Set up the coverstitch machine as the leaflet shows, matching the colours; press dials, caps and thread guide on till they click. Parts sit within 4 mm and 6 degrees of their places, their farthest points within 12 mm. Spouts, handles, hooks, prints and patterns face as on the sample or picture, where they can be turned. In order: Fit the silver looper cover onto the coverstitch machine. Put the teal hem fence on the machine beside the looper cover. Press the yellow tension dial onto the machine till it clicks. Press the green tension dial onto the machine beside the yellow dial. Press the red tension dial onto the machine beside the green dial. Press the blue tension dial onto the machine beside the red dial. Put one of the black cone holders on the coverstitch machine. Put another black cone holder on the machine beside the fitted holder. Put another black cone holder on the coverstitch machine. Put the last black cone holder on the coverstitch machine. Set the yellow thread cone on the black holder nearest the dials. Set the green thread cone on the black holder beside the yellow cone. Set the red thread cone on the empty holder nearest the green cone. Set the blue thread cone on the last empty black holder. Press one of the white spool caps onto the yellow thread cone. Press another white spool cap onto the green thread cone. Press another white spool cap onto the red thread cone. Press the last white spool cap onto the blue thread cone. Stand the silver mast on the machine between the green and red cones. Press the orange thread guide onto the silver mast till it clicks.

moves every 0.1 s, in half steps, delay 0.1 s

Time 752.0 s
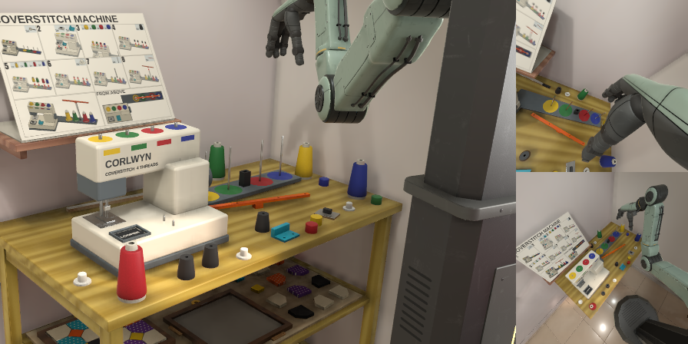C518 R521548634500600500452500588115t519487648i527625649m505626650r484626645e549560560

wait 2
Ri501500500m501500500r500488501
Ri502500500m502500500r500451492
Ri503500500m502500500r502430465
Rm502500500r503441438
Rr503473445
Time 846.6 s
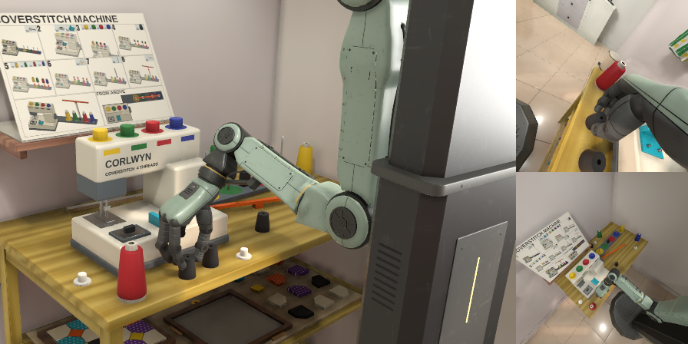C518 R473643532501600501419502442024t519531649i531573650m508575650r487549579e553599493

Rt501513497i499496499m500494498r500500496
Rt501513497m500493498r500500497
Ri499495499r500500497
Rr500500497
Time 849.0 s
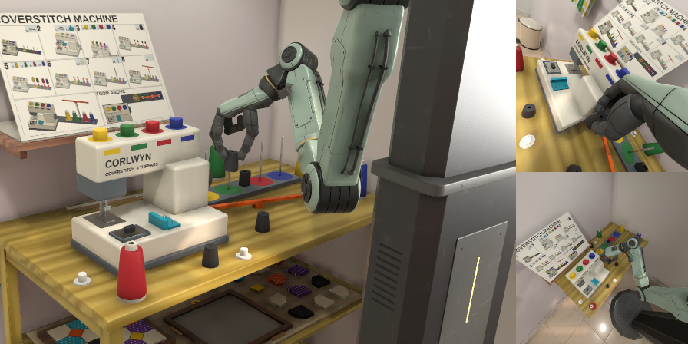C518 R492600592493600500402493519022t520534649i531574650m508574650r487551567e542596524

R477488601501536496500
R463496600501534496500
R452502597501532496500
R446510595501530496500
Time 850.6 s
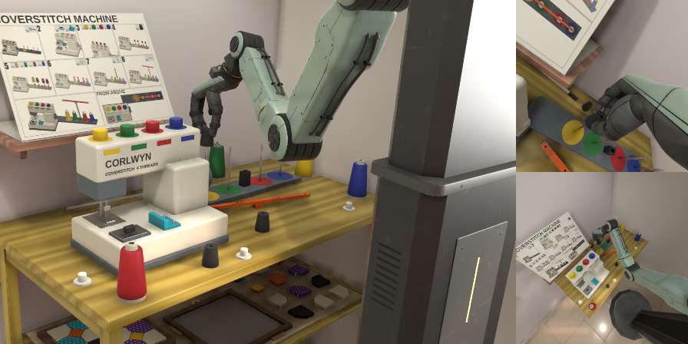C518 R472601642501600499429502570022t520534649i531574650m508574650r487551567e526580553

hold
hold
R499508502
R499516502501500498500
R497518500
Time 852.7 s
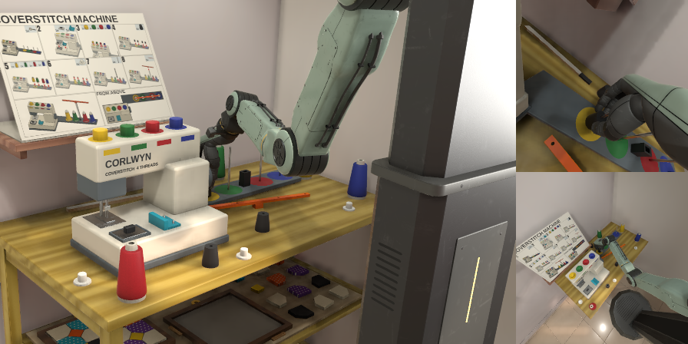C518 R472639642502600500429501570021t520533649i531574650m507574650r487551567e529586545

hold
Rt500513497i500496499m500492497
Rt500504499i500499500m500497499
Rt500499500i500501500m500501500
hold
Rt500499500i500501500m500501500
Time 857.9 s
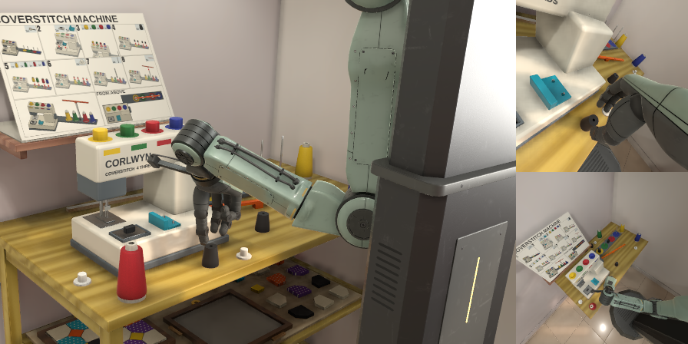C518 R484635547499600499541502591045t520524648i531588650m508588649r487549580e556599496

hold
hold
hold
R499510502
R499520502
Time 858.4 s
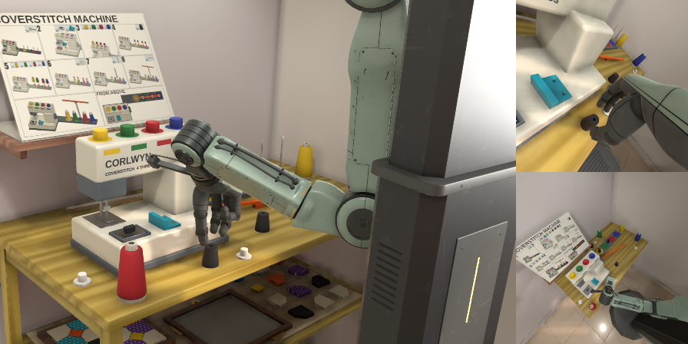C518 R484635547499600498541502591045t520524648i531588650m508588649r487549580e556599496

R499526502
R500528500
R500526500
R500520500t500502500i500498500m500499500
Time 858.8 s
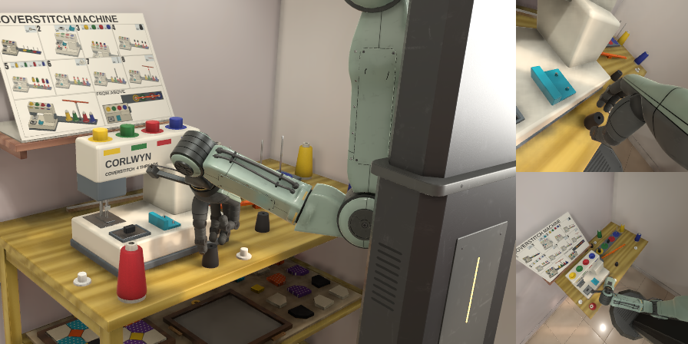C518 R484641548499600498541502591045t520524648i531588650m508588649r487549580e557599496

R500512500t500505500i500494500m500496500
R500506500
Rt500504500i500494500m500496500
Rt500503500i500494500m500496500
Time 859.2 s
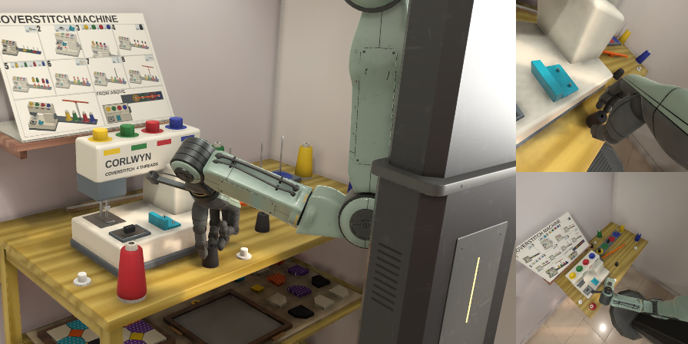C518 R484644548499600498541502591036t520528648i531583650m508585649r487549580e557599495

Rt500503501i500494500m500496501
Rt499503500i500494499m500496500
Rt499504500i500494500m500495500
Rt500505500i500495500m500495500
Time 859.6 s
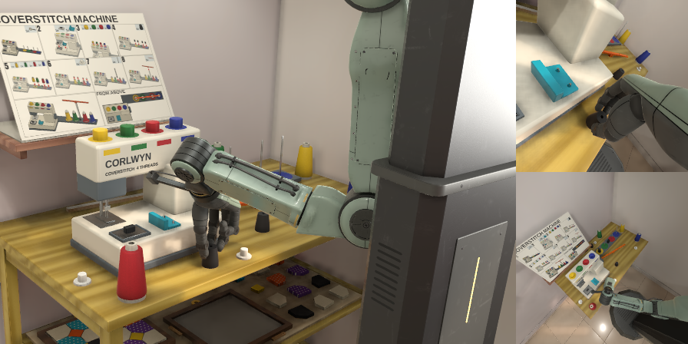C518 R484643548499600498541502591027t519532649i531575650m508580650r487549580e557599495

Rt501500500i500501500m500495500
Rt501502500i499498500m500499500
Rt501508498i499495499m500498499r500500499
Rt500513497i499493498m499496498r500500496
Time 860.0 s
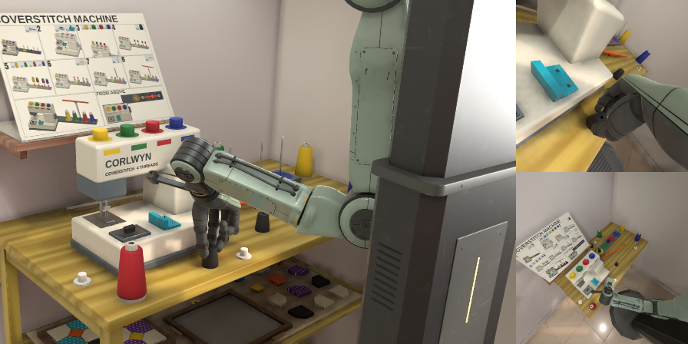C518 R484643548499600498541502591025t520532649i531574650m508577650r487549580e557599495

hold
Rt501513497i499493498m500494498r500500496
Rr500500497
Rt502513497r500500497
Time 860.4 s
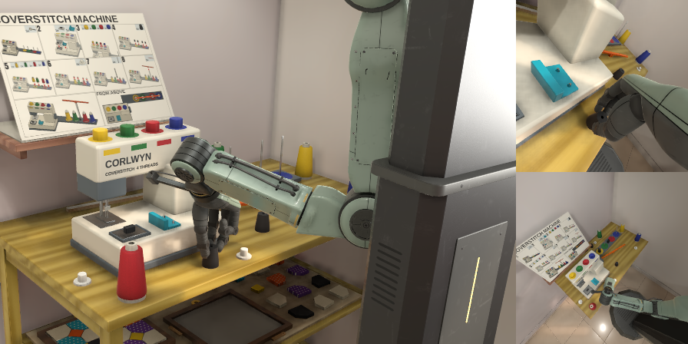C518 R484643548499600498541502591022t519533649i531573650m508576650r487549575e557599495

Rr500500497
R500492500r500501497
R500482500
R502470501r500501497
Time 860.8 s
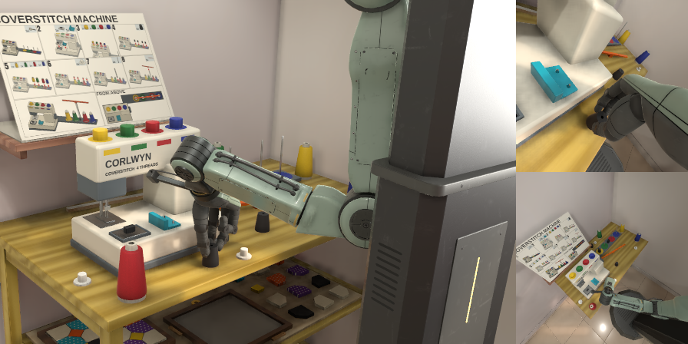C518 R484642548499600498541502591022t519533649i531572650m509576650r487549571e557599495

R504460505
R514448521500494500500
R523438538502488501500r500501498
R531438555502486501500t502514497
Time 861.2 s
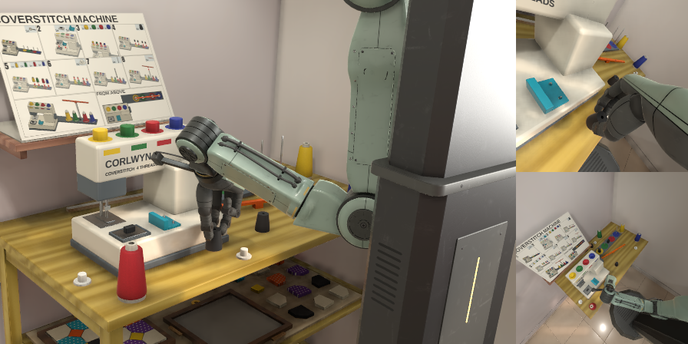C518 R486632551499600498538502592022t519533649i531572650m509576650r487550569e557599495

R533442569502482501500t502516496i498492497m499493497r500502499
R530450579502482501500t502517496i498491497
R522456586503482500500
R512464593503482500500
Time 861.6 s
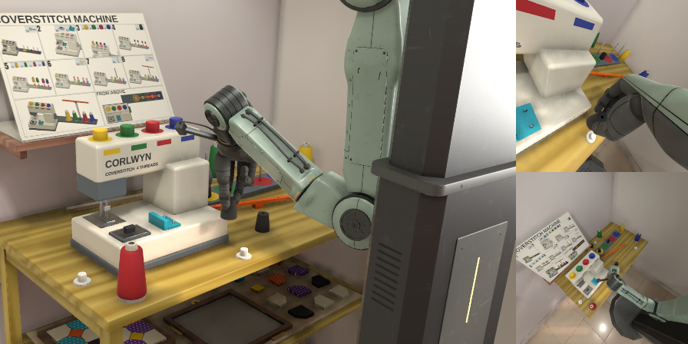C518 R493620567498600498526503597021t519534649i531572650m508576650r487552567e556599494

R501470597501484498500
R494476599501486498500
R490478598503486500500
R490480598503486500500
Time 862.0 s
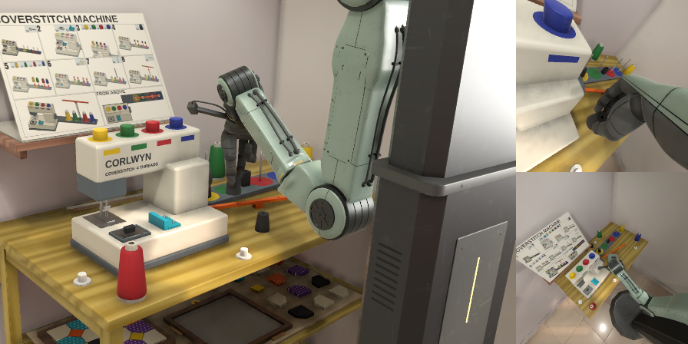C518 R493613588499600497514503599021t519534649i531572650m508576650r487552567e545599502

R490480598501486498500
R490480598501484498500
R491480599503484500500
R494480599502484501500
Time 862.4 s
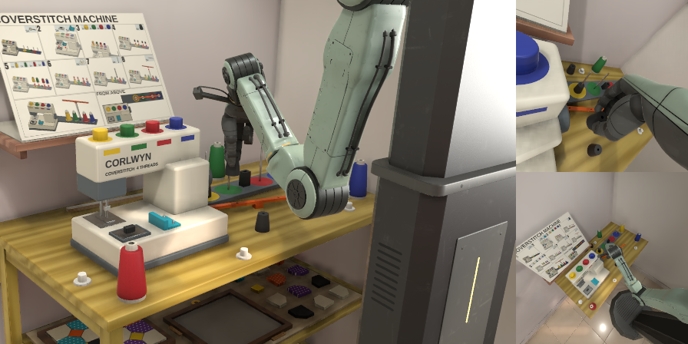C518 R491609610500600497502503600021t519534649i531572650m508576650r487552567e536597517

R495478598502484501500
R494476599502484501500
R492476598502484501500
R490478598503484500500
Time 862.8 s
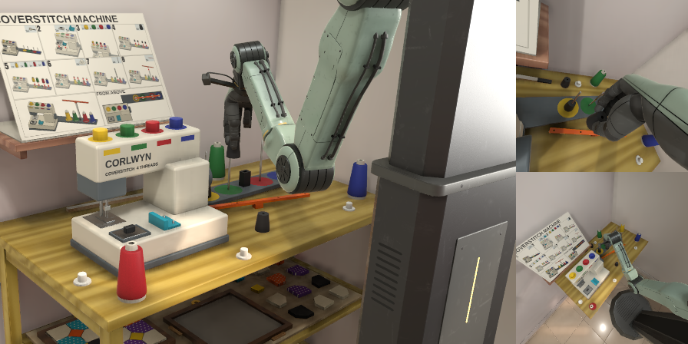C518 R491604632500600497489503599021t519534649i531572650m508576650r487552567e530591534

R489482595503484500500
R489488583502486501500
R490496568502488501500
R492502549502492501500
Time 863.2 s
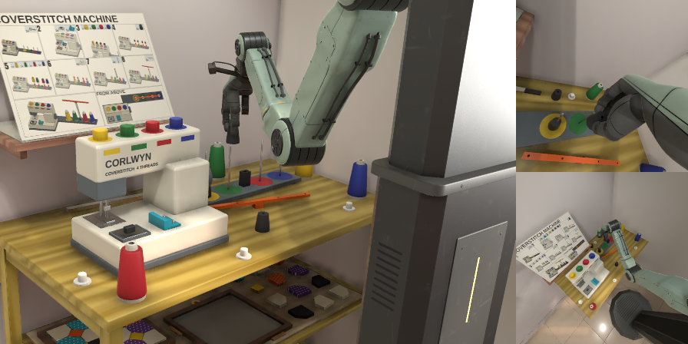C518 R489601651501600498478502597021t519534649i531572650m508576650r487552567e528582551

R494506531502494501500
R495506516
R495502509
R498502506
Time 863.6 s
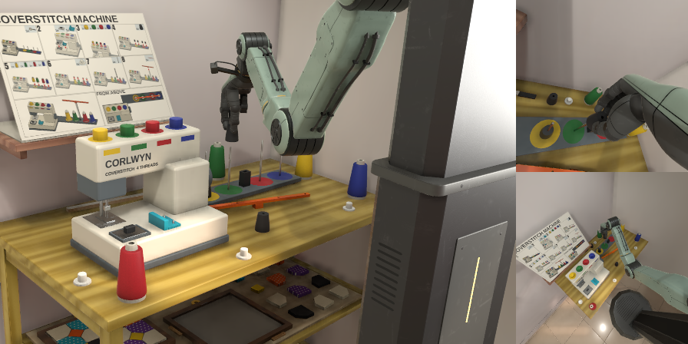C518 R488601658501600498474502597021t519534649i531572650m508576650r487552567e527578557

hold
hold
R498500499
hold
hold
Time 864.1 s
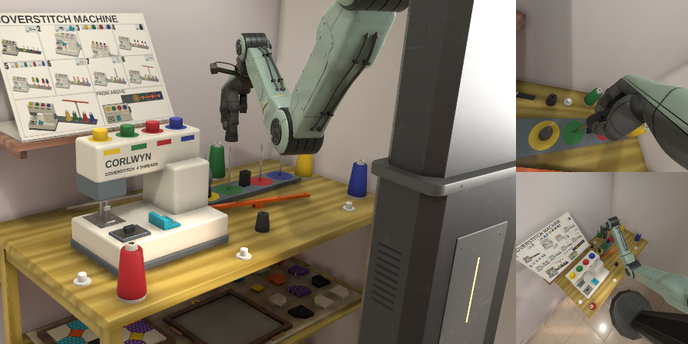C518 R488602658500600498474502597021t519534649i531572650m508576650r487552567e527578557

R498508499
R498516499
R497518500
R497516500
